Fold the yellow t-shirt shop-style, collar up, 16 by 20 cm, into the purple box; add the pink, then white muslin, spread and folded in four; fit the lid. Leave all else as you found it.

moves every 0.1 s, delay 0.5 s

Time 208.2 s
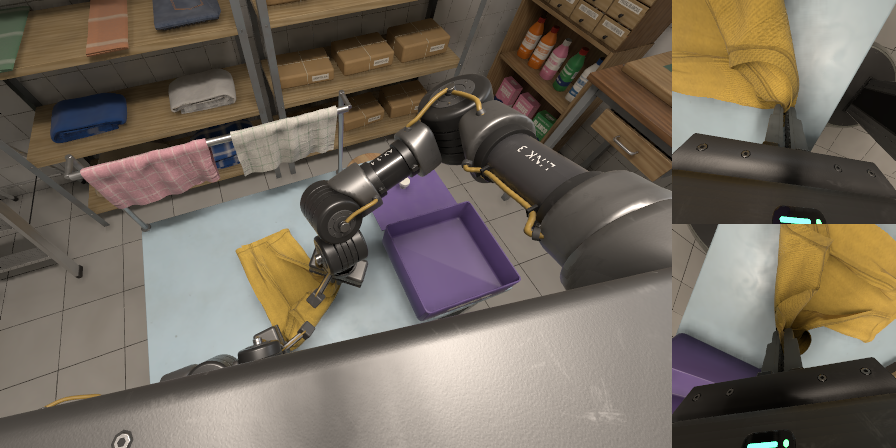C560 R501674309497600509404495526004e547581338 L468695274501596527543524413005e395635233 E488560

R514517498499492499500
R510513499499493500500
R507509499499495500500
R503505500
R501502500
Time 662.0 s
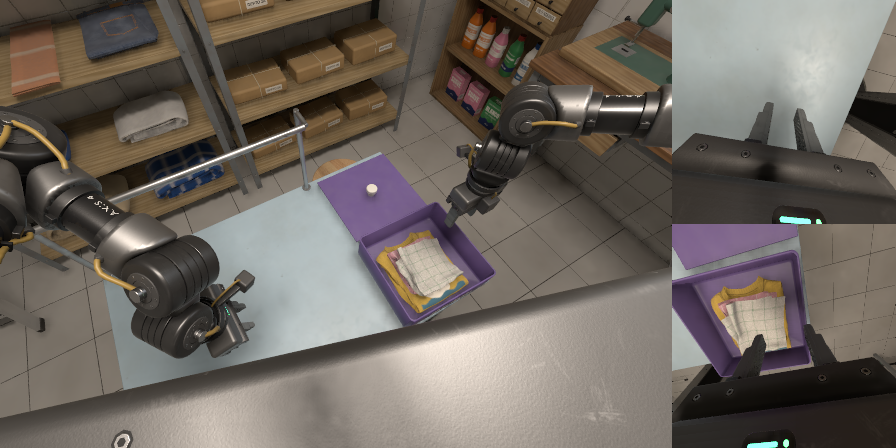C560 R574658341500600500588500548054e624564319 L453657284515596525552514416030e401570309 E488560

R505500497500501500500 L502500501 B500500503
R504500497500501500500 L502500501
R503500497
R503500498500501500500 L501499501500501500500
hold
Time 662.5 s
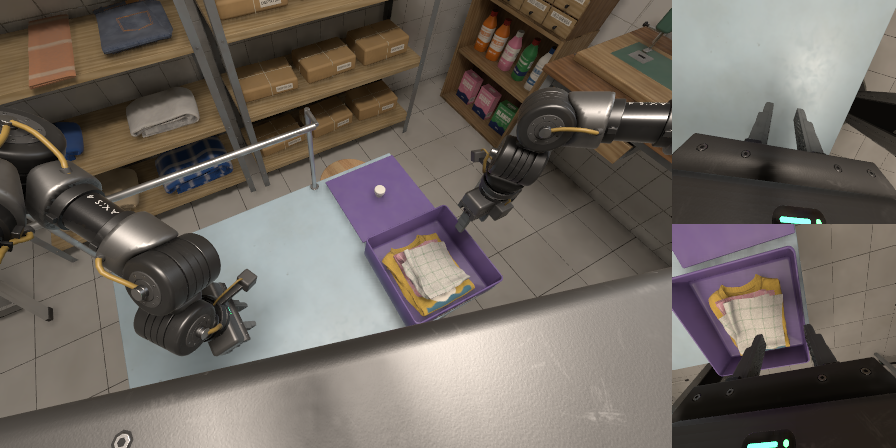C560 R579657338500600500590500544054e629563314 L454658285515596525551514415030e401570309 E488560

R501500499
L500501500
hold
hold
hold
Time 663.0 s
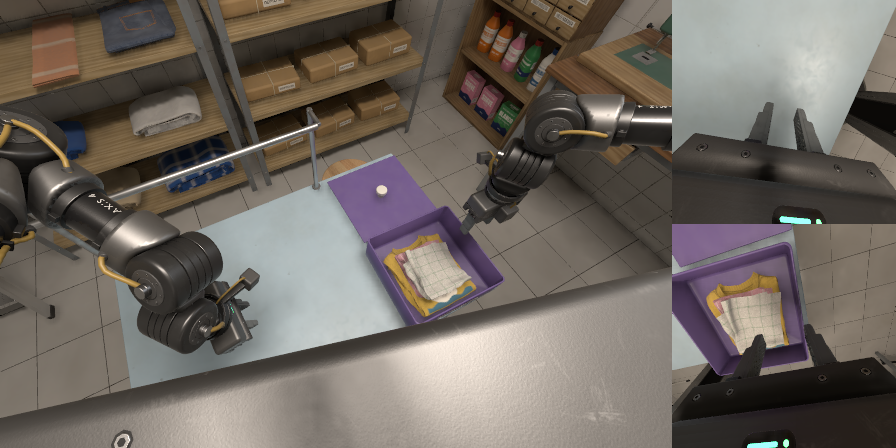C560 R581658337500600500591500542054e630563313 L455657285516596524550514414030e401570309 E488560

R495500505500500500503
R489500510
R481500518500499500500
R477501523
R474502525500499500500
R474503525500499500504
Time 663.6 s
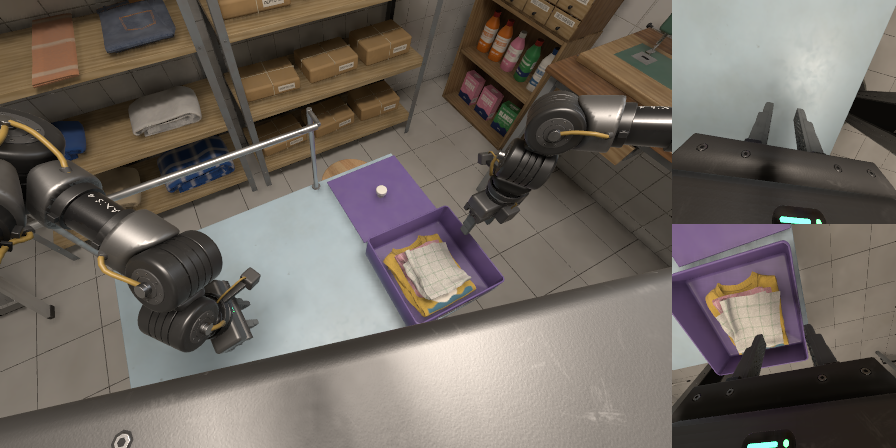C560 R581658337500600500591500542054e630563313 L455658285516596524550514414030e401570309 E488560

R475504525
R476504525
R475505526500499500500
R475506526500499500504
R476507526e468503517
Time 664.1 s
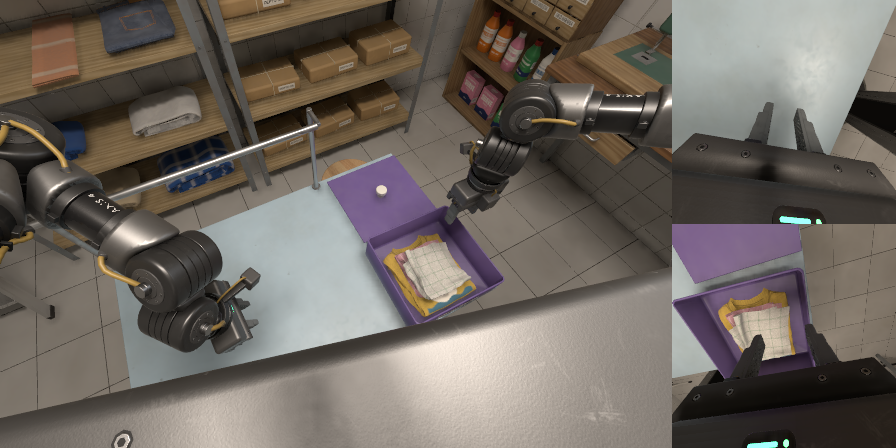C560 R571658347500600500590500543061e619565323 L455658285516596524550514414030e401570309 E488560

R477507526e469502515
R477507526e468503514
R477508526501500500500
R478510526
R479512525
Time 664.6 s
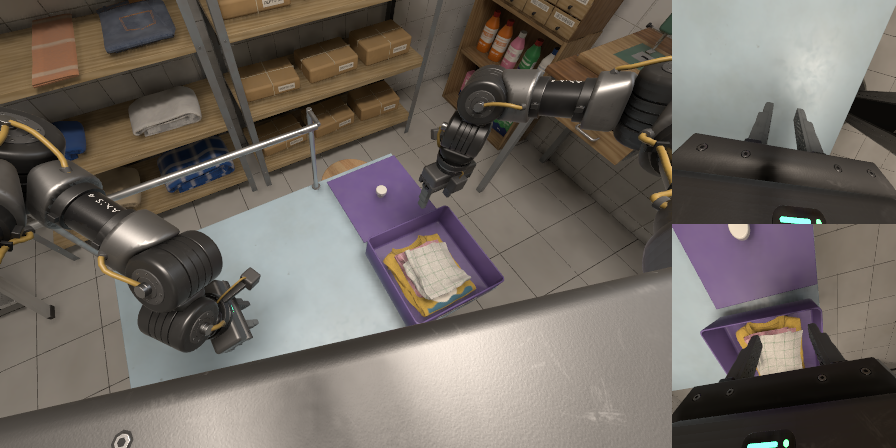C560 R558661360500600499589501545065e604568332 L455658285516596524550514414030e401570309 E488560

R479515525
R480517524
R482521522
R484524519
R487528515
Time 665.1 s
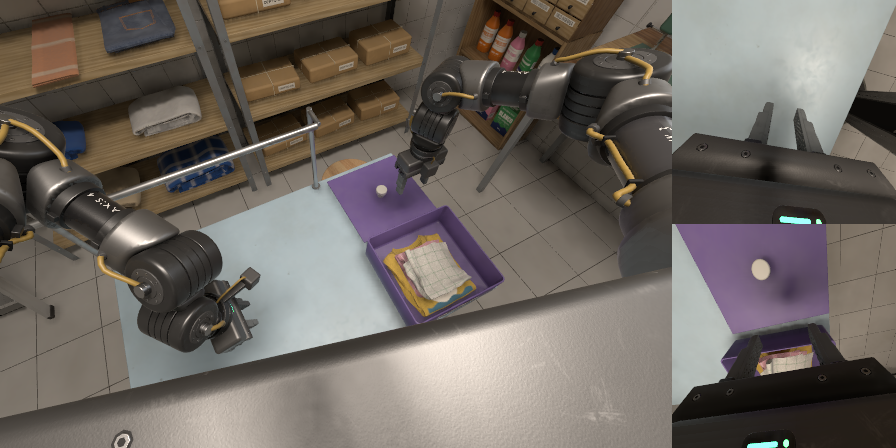C560 R547665373500600500589500545065e586570338 L455657285516596524550514414030e401570310 E488560

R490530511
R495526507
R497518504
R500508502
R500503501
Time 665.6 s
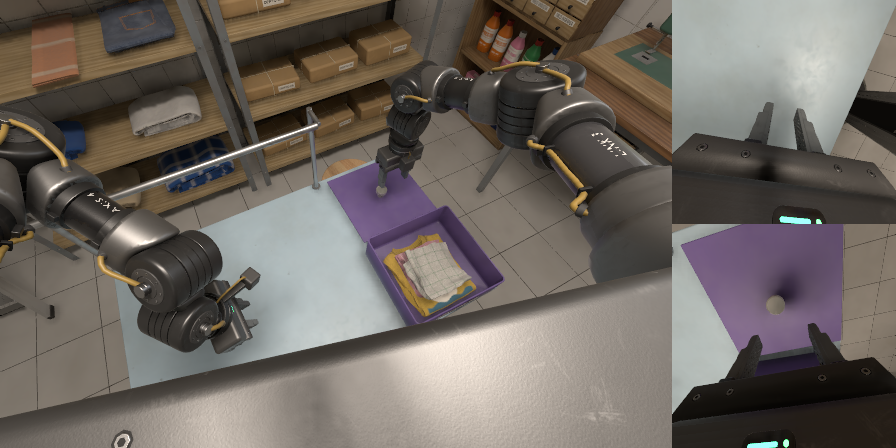C560 R538676384500600500589501545065e565578340 L455657285516596524550514414030e402570309 E488560

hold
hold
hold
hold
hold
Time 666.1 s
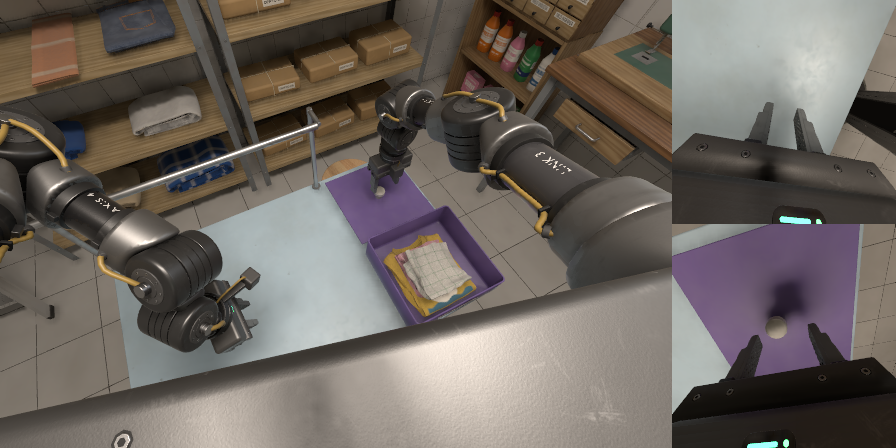C560 R535685387500600500589500545065e553585337 L455657285516596524549514414030e402570309 E488560

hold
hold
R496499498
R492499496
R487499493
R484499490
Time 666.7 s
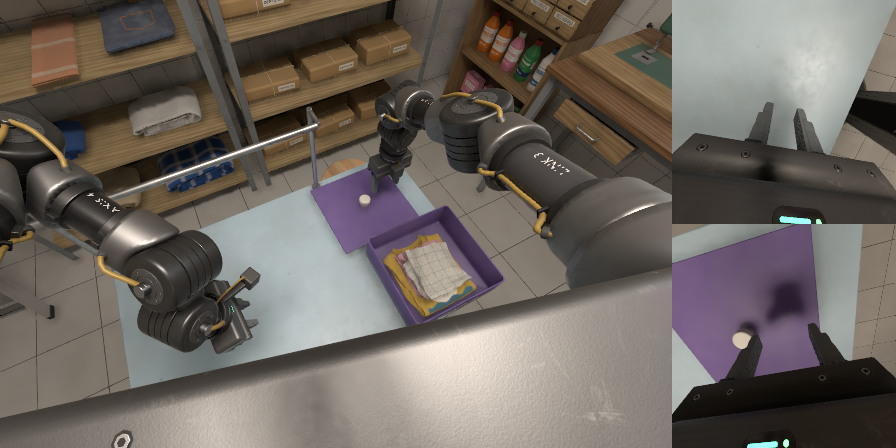C560 R535685387500600500589500545065e553585337 L455657285516596524550514414030e401570310 E488560

R482499489
R483499488
R483499488
R483501489
R485506491
R488512493500500500496
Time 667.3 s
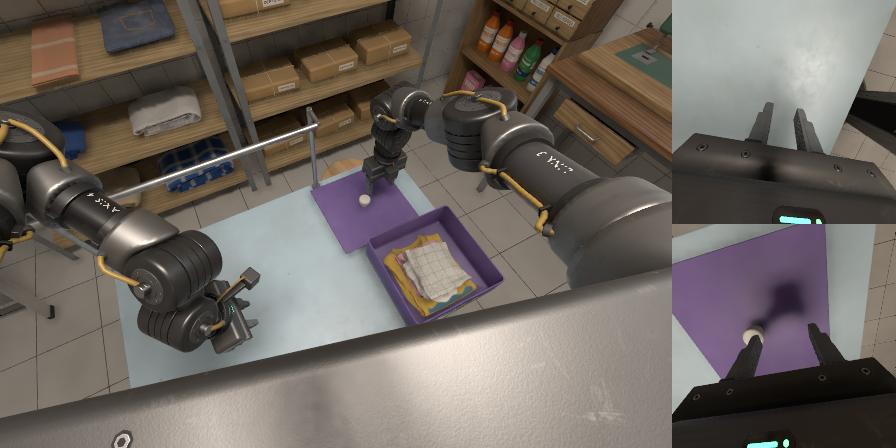C560 R530685384500600500589500545065e554584337 L455657285516596524550514414030e401570309 E488560

R493517496
R497519498500500500495
R500515499
R501511500
hold
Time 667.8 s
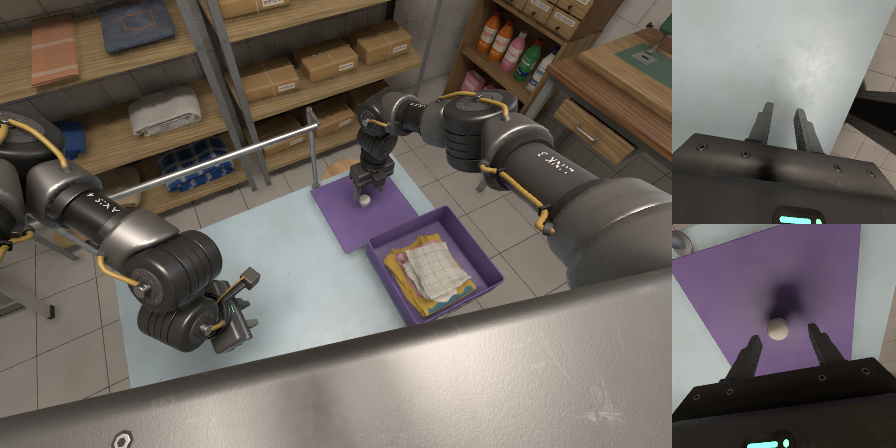C560 R522686379500600500589500545065e552586336 L455657285516596524550514414030e401570310 E488560

hold
hold
R500500500500500500496
R500501500
R500502499500500500492
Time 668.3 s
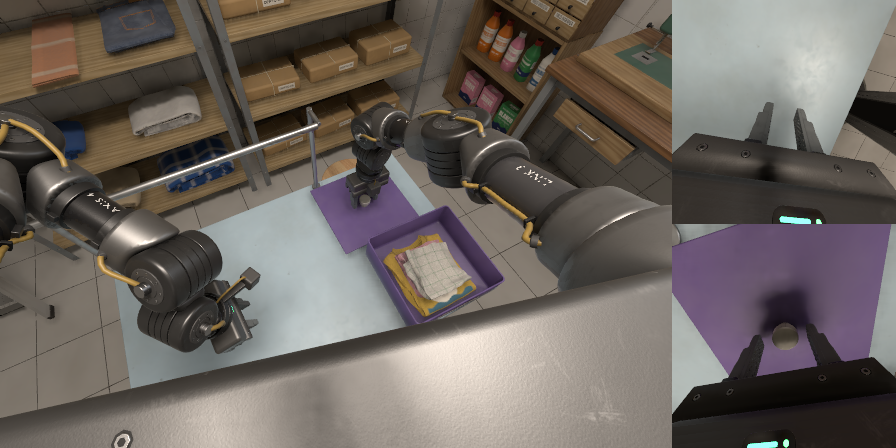C560 R520694378500600500589500545060e545591333 L455657285516596524549514414030e401570309 E488560

R499503499
R499503500500500500496
R500502500
R501502500
R501502500
R500503500
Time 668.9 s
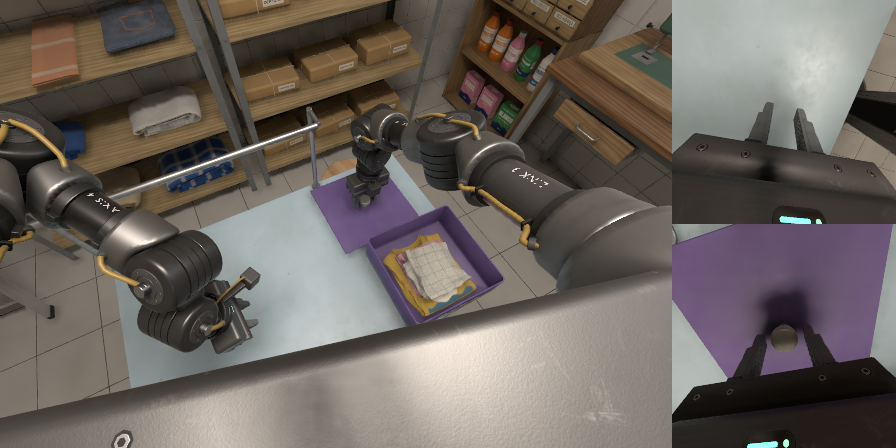C560 R521694378500600500590500545052e545591333 L455657285516596524550514414030e401570309 E488560

R500502500
R499502500500500500497
R500502500500500500497
R500502500
R501502500
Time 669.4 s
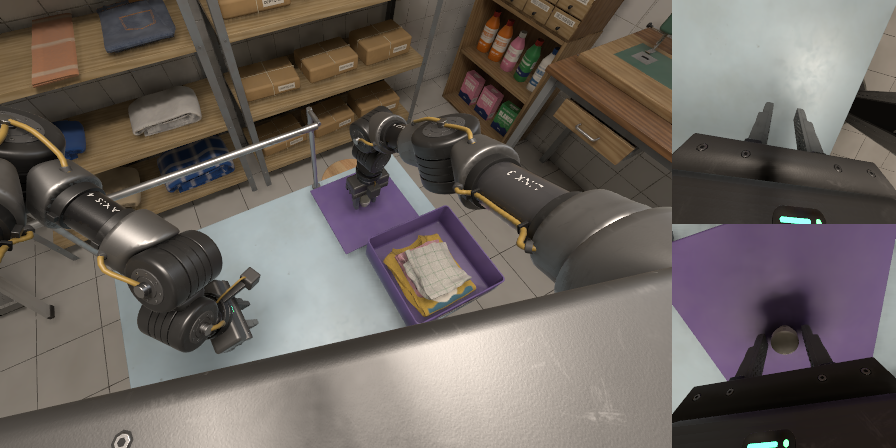C560 R520695378500600500590500545048e543592332 L455657285516596524550514414030e401570309 E488560

R500502500
R500503499
R500500500
hold
R500500500
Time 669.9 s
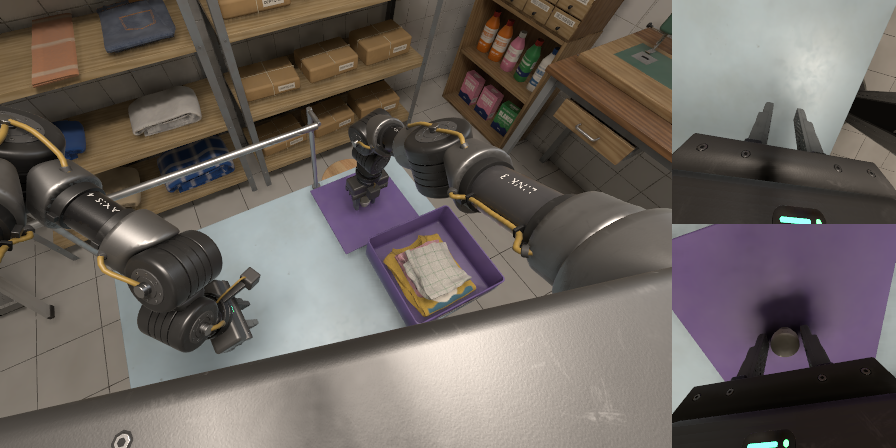C560 R521697378500600500590500545045e540593331 L455657285516596524550514414030e402570310 E488560

hold
hold
hold
R500499500500500500495
R500499500500500500489
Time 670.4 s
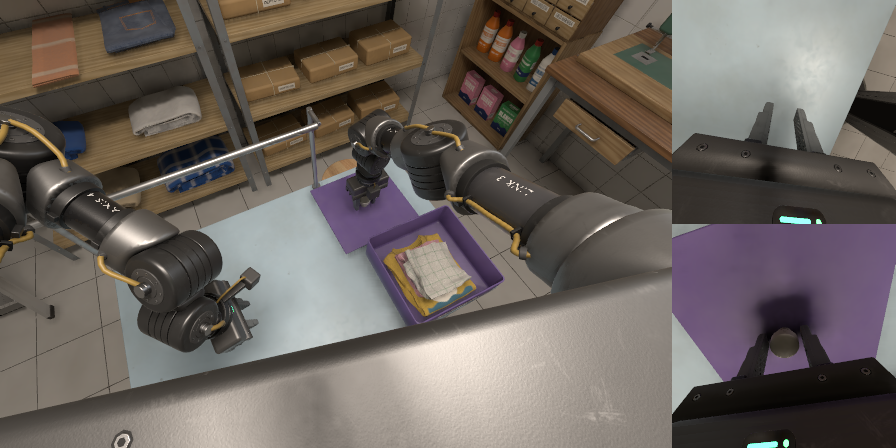C560 R521697378500600500590500545045e540593331 L455657285516596524550514414030e402570310 E488560

hold
hold
hold
R500500500500500500491
hold
hold
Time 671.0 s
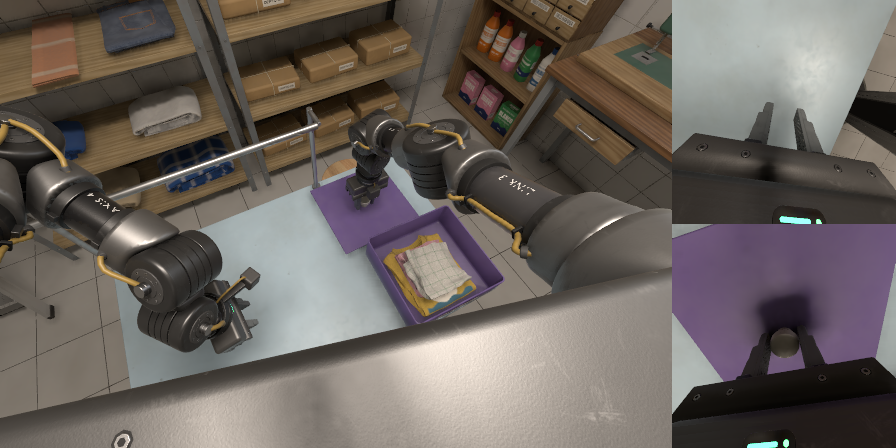C560 R521697378500600500590500545034e540593331 L455657285516596524550514414030e402570310 E488560

hold
hold
R500500500500500500490
hold
hold
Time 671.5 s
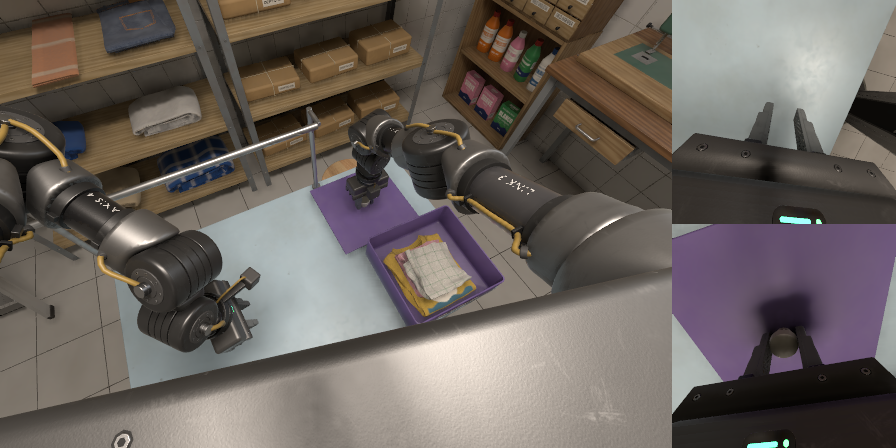C560 R520697378500600500590500545033e540593331 L455657285516596524550514414030e401570310 E488560

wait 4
R500497499
R500494498
R501489498
R501485498
R502482498
R502483498
R502484499
R502485499
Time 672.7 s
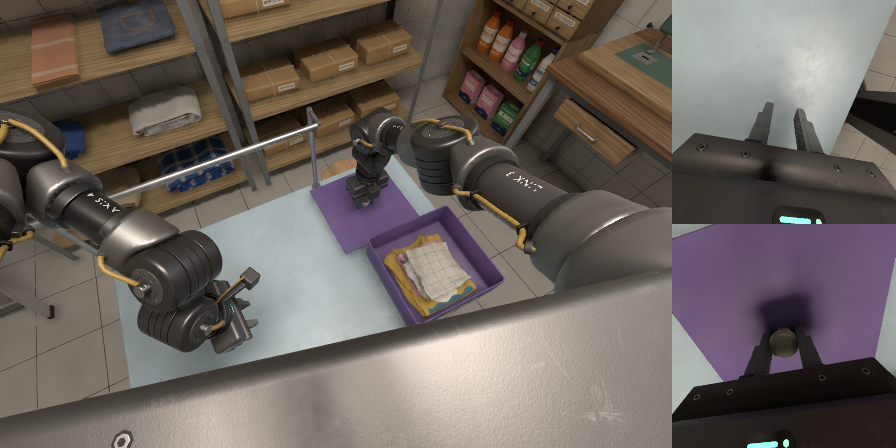C560 R520695377500600500589500545033e545591333 L455657285516596524550513414030e402570309 E488560

R501488499
R501491500
R501495500
hold
hold
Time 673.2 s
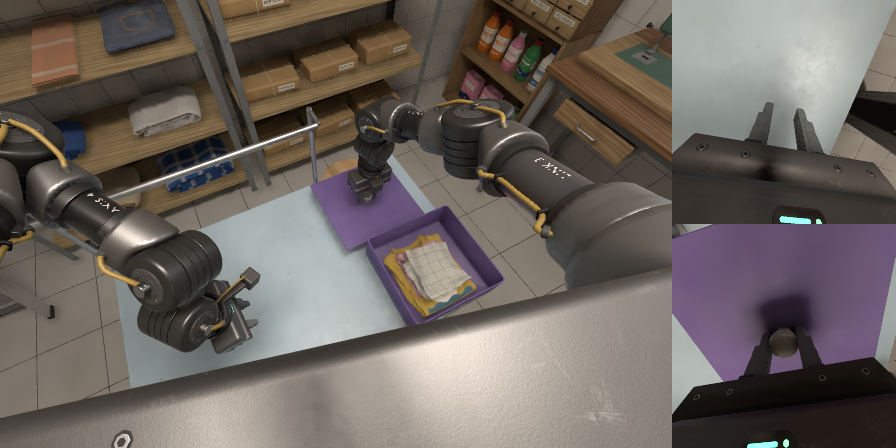C560 R521687377500600500589500545033e555587336 L455657285516596524550513414030e401570309 E488560

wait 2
R500492500
R500485500
R500480500
R500482499
R499481500
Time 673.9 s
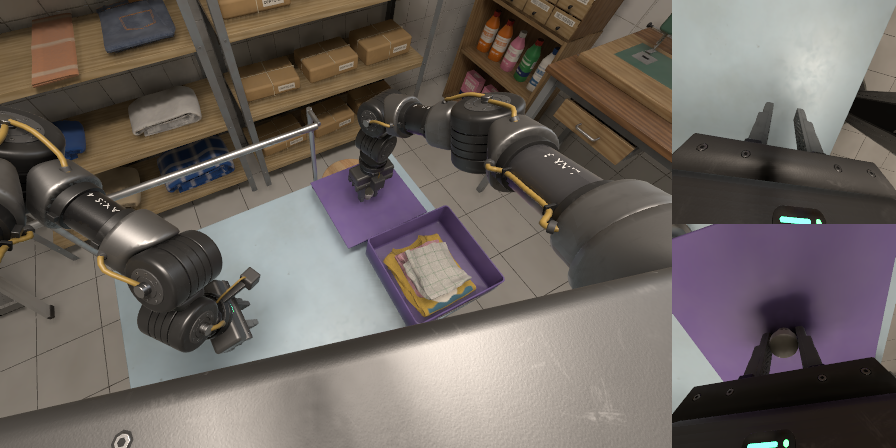C560 R522685377500600500590500545033e556585337 L455657285516596524550513414030e401570309 E488560

R500482499
R504485496
R508487491
R513487485
R518486480
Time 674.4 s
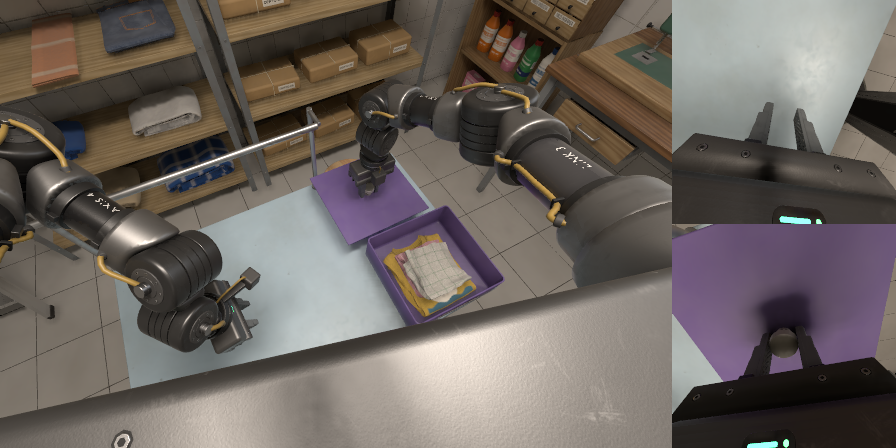C560 R522678377500600500589500545033e560581339 L455657285516596524549514414030e401570309 E488560

R520490476e535493498
R521496474e531491498
R521499474e530494496
R521500473500501500500e530498494
R520500473e527500493
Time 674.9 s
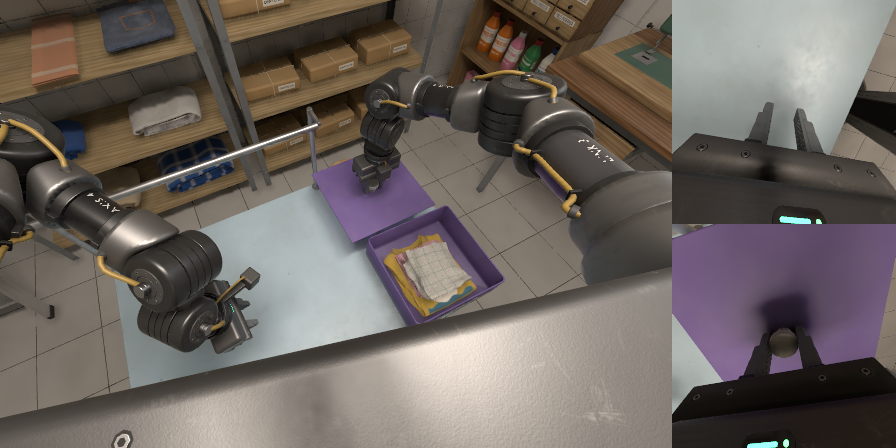C560 R525671373500600500590500545033e572578339 L455657285516596524550513414030e402570309 E488560

R521500473
R521500473
R521500473
R520499473
R520500473499501500500
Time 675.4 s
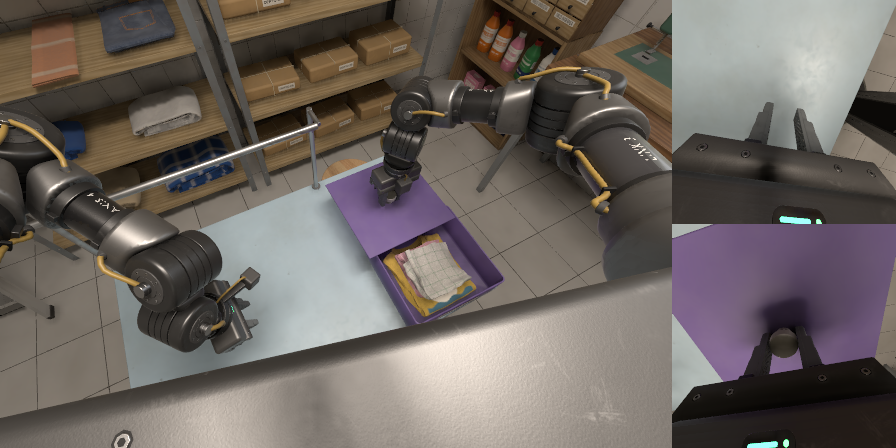C560 R536669360500600501590500544033e588576336 L455657285516596524550513414030e402569309 E488560

R520500473
R520500473
R520500473
R519502472
R518506473
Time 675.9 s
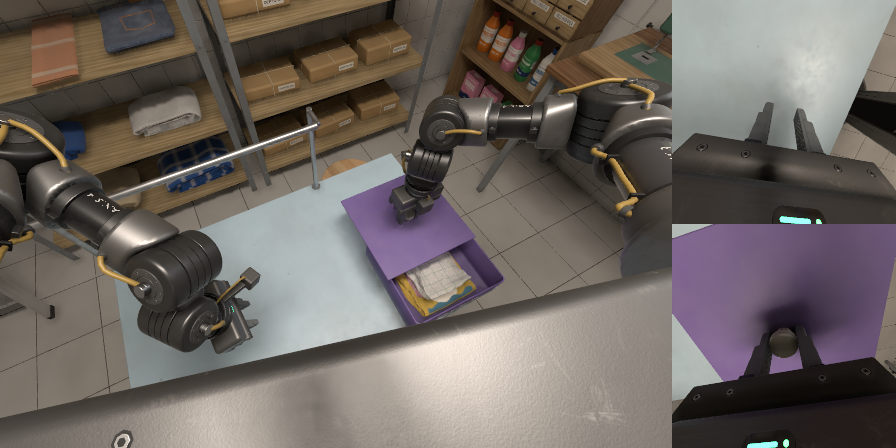C560 R546669346500600501590500544033e601577331 L455657285516596524550514414030e401570309 E488560

R516510475
R513510481500501499500e511503491
R508507487
R504503494
hold
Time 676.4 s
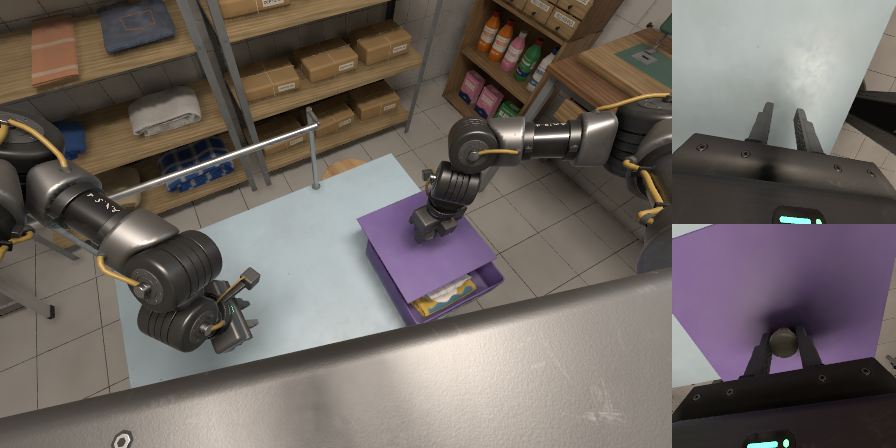C560 R556670333500600500590500543033e612578324 L455657285516596524550514414030e401570309 E488560

hold
hold
R500500500
R501502500
R501503500
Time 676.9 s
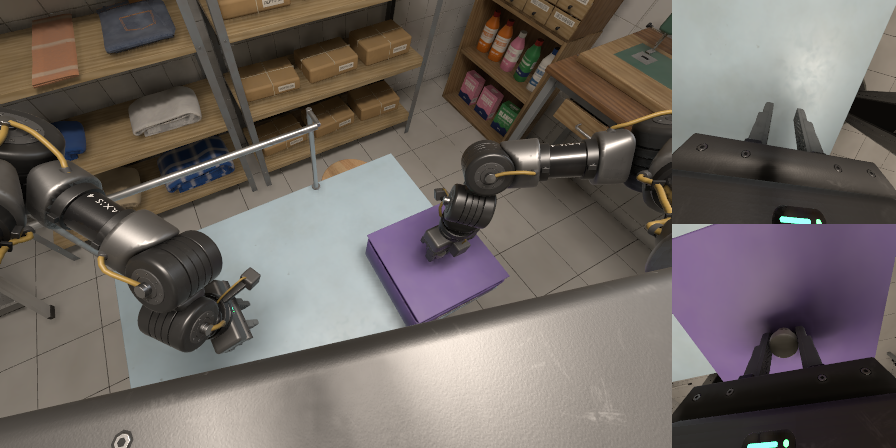C560 R561674325501600500591500542033e616579321 L455658285516596524550514414030e401570309 E488560

R500502500
R500501500
R500501499
R500502499
R500502499
R499502500
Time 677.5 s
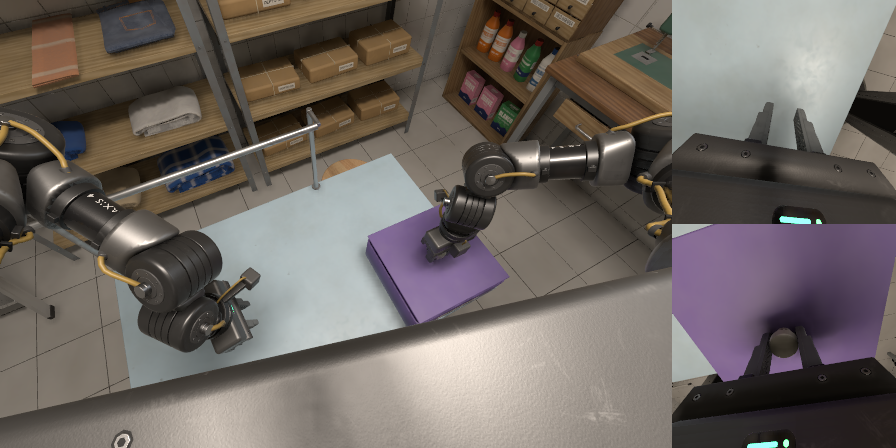C560 R561675326500600500591500542033e616580321 L455658285516596524550514414030e401570309 E488560

R499503500
hold
R500503499
R500499500
hold
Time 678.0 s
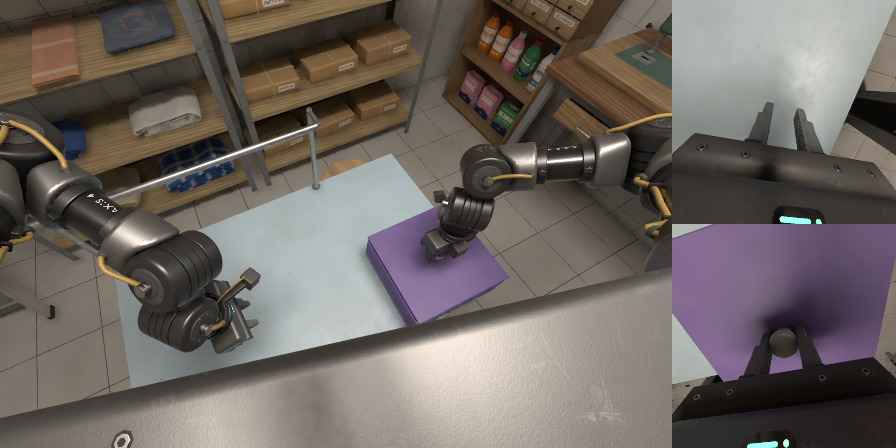C560 R561676326502600501591498542033e615581321 L455658285516596524549514414030e401570309 E488560

hold
R500500500500500500500
hold
hold
R500500499
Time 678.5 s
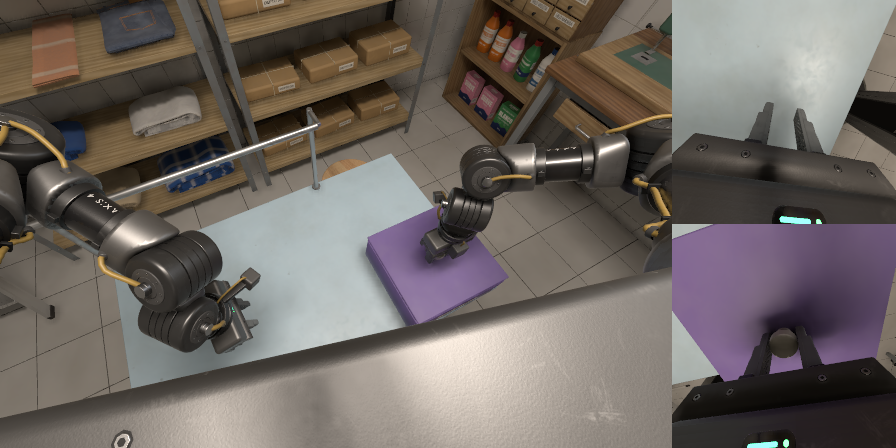C560 R561677326501600500591499542033e615581321 L455658285516596524550514414030e401570309 E488560

R500500499499500501500
R500501499
hold
hold
R500502499
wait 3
R500501499
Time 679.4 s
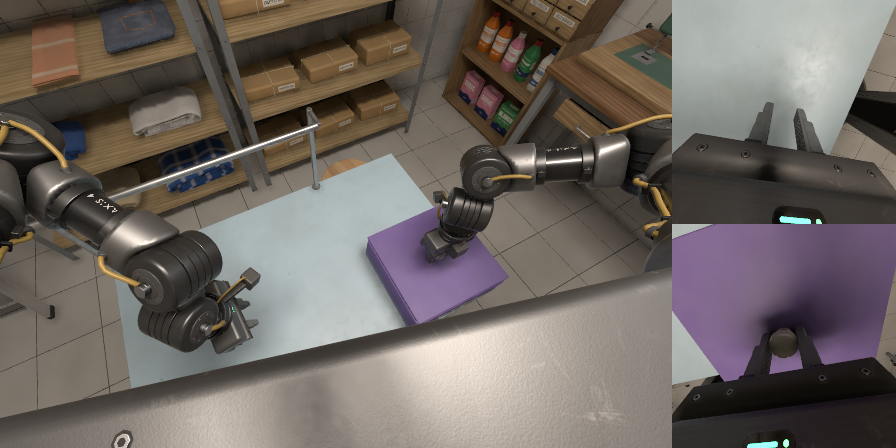C560 R561677326501600501591498542033e615581321 L455658285516596524550514414030e401570309 E488560

hold
hold
hold
R500502499
hold
hold
R500503499499500502500
R500506499499500503500
R499508499
R500509499
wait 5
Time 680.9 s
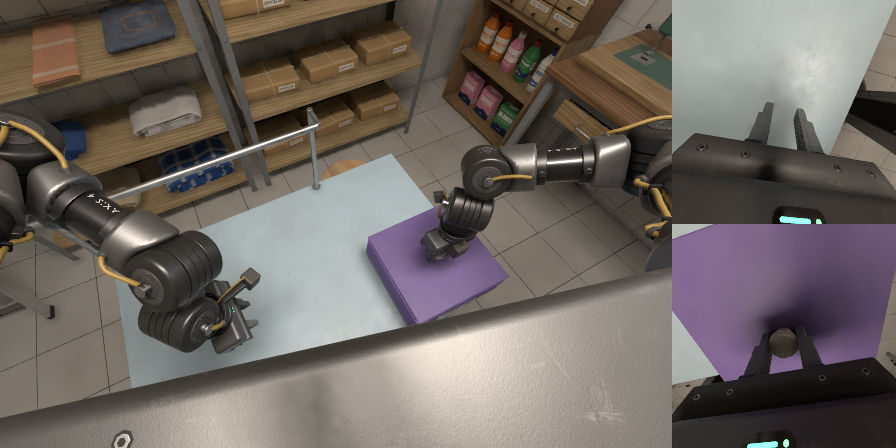C560 R562677327501600501591499542033e616581321 L455658286516596524549514414030e402570310 E488560

hold
hold
hold
R500510499
hold
R500509499
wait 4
R499507499
R500505499
R500504500
R500503499
R501502499
R500502498
hold
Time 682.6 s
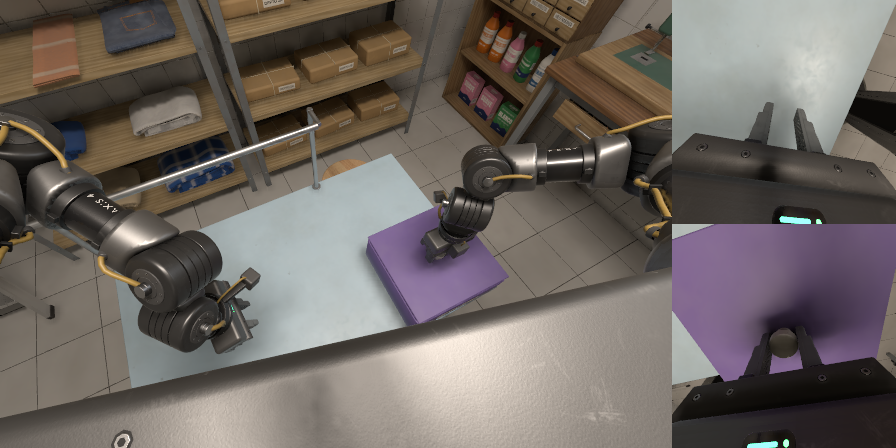C560 R562677326501600501591499542033e616581321 L455658286516596524550514414030e402570310 E488560

hold
R497502499
hold
hold
R497502500
R497502501
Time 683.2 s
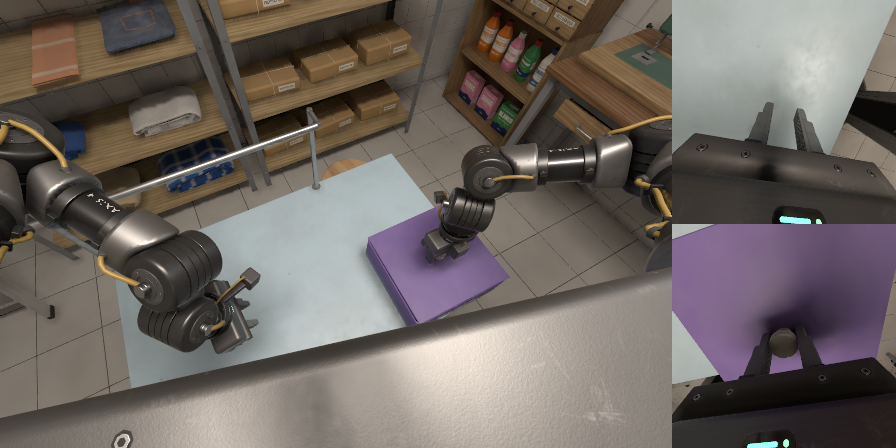C560 R562677326501600501591499542033e616581320 L455658285516596524549514414030e401570309 E488560

hold
R498502502
R499502501
R500502501
R501502500
R502502500
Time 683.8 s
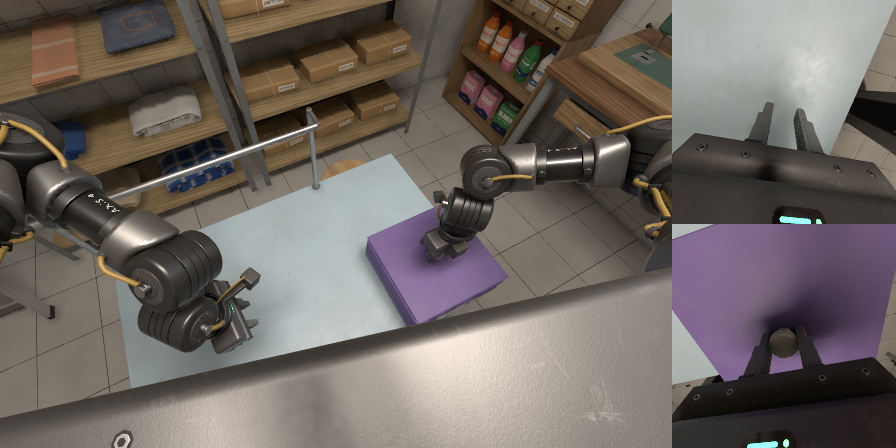C560 R561677326501600501591499542033e615581321 L455658285516596524550514414030e401570310 E488560

R502502499
R502502498
R501502497
R500502496
R499502496
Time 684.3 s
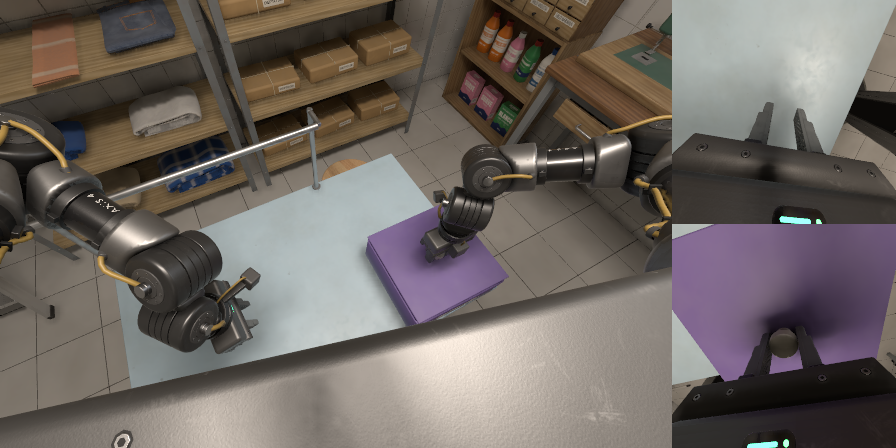C560 R562677326501600501591499542033e616581320 L455658285516596524550514414030e402570310 E488560

R498502497
R497502498
R496502498
R496502499
R495502500
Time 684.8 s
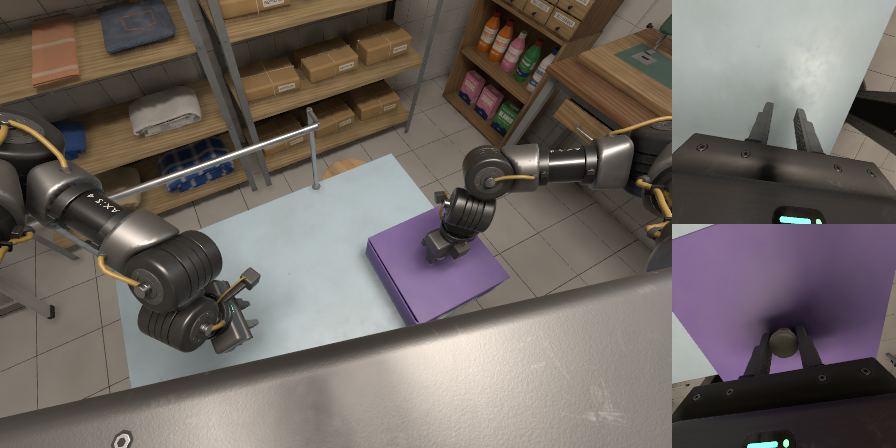C560 R562677325501600501590499543033e616581320 L455658285516596524550514414030e401570309 E488560

R495502501
R495501501
R496501502
R497502503
R499502502
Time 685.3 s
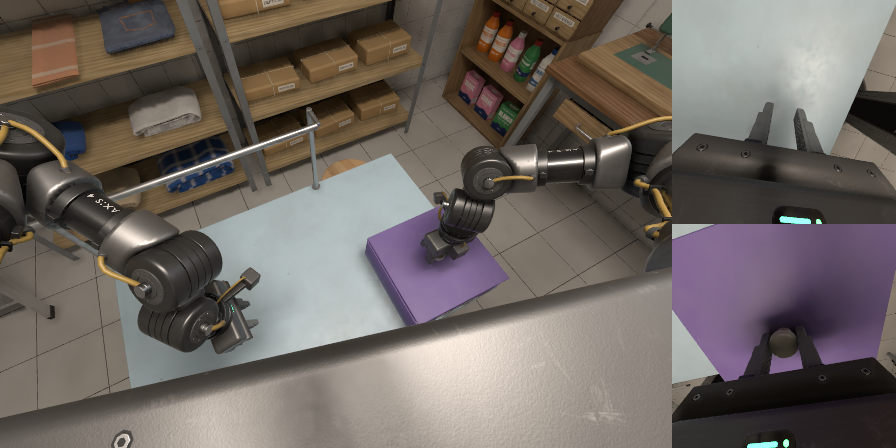C560 R561677325501600501591499542033e615581320 L455658285516596524550514414030e401570310 E488560

R500502502
R501502502
R503502502
R503502502
R503502502
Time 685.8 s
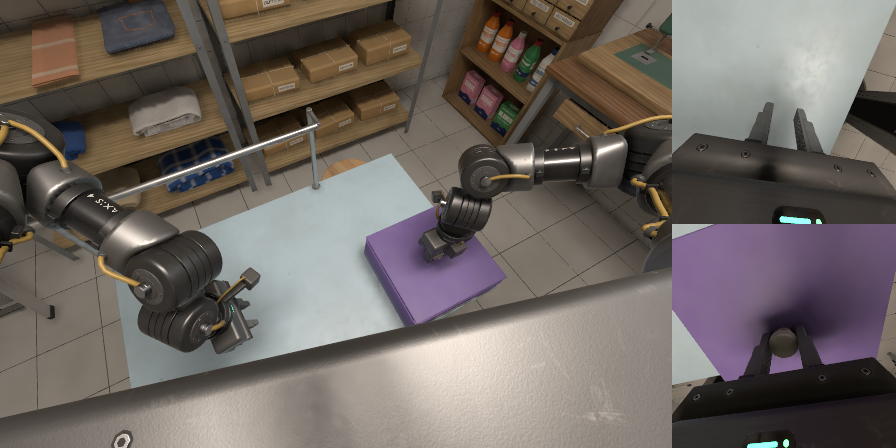C560 R560677326501600500591499542033e615582321 L455658285516596524549514414030e401570310 E488560

R503502501
hold
R502502499
hold
R502502498
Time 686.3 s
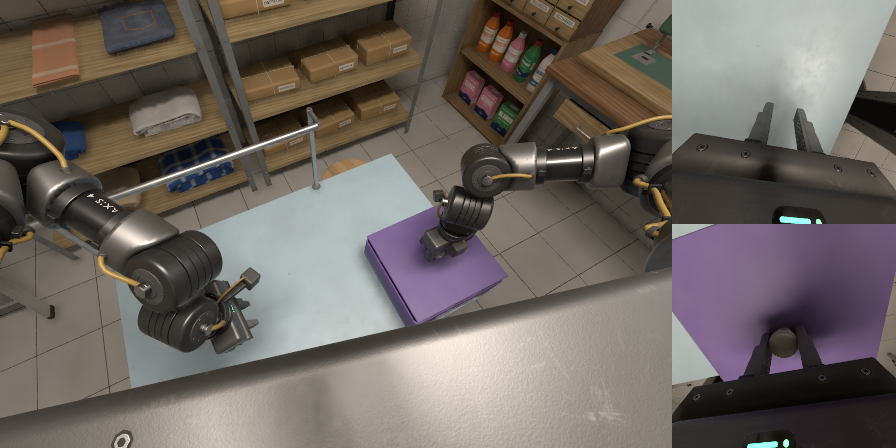C560 R561677327501600500591499542033e616581321 L455658285516596524550514414030e401570310 E488560

R502502498
R502502497
R502502497
R501502496
hold
hold
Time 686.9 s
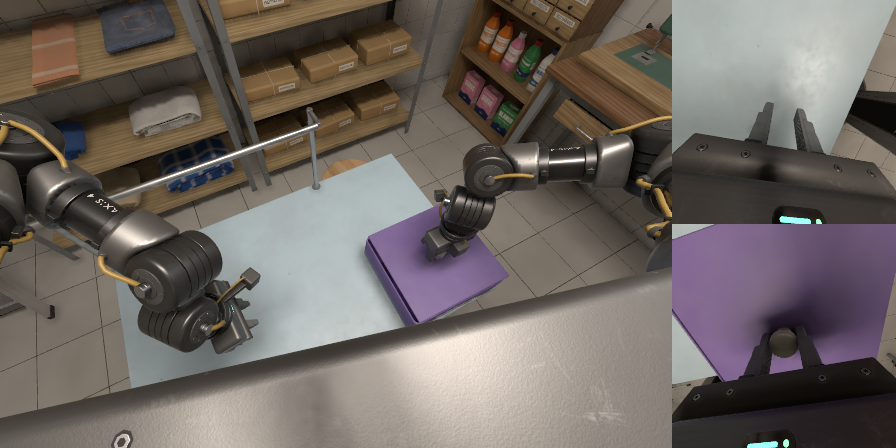C560 R562677326501600500590499543033e617581320 L455658285516596524550514414030e401570309 E488560

R499502497
R498502496
hold
hold
R498502497
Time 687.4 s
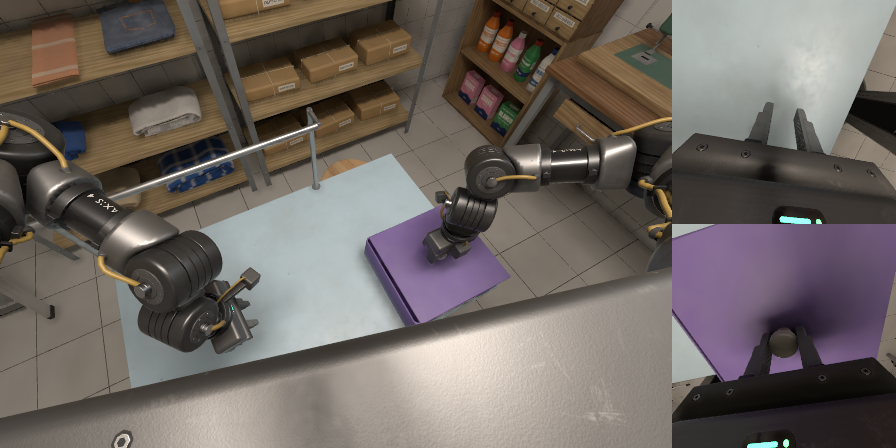C560 R562677326500600501590499543033e617581319 L455658285516596524550514414030e401570309 E488560

R497502496
R497502497
R498502498
R497502499
hold
R497502500
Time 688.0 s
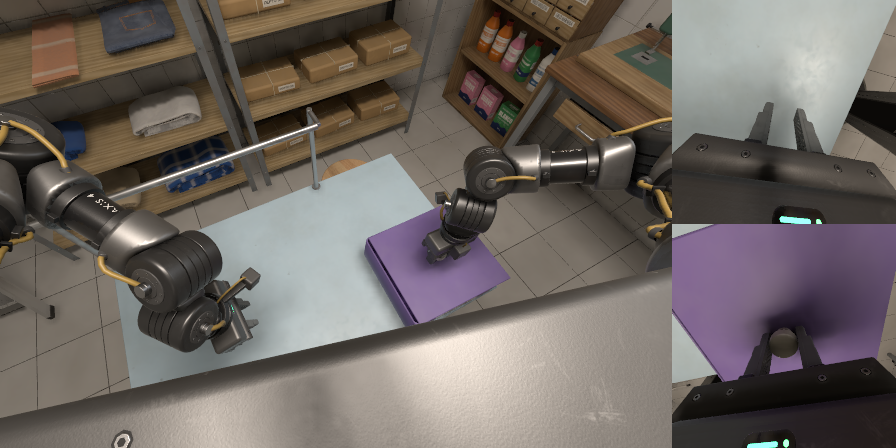C560 R562677325500600501591499542033e616581320 L455658285516596524550514414030e401570309 E488560

R497502501
hold
R497502502
hold
R498502503
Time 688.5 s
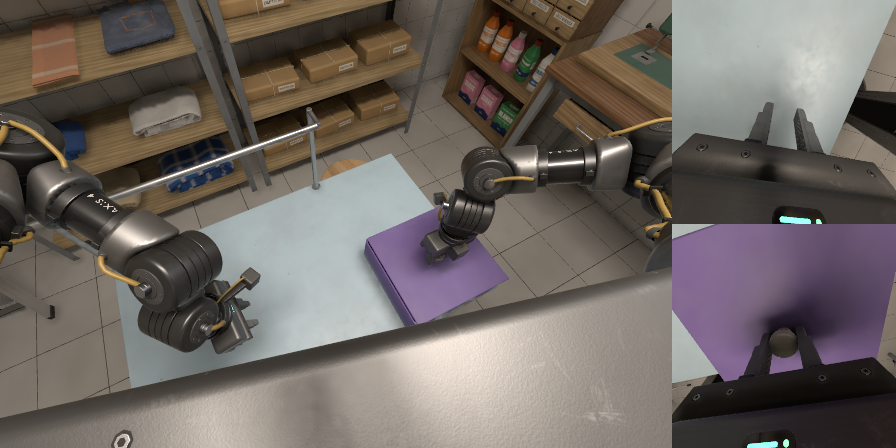C560 R561677325500600501591499542033e616582320 L455658285516596524550514414030e401570310 E488560

R498501502
R498502502
R499502502
R500502502
hold
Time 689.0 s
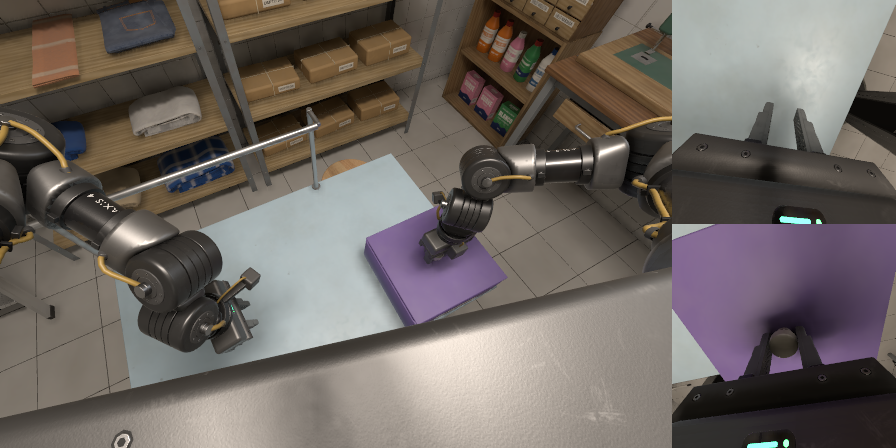C560 R560677325500600500591499542033e615582321 L455658285516596524550514414030e401570310 E488560

R501501502
R501502503
R502502504
R502502503
hold
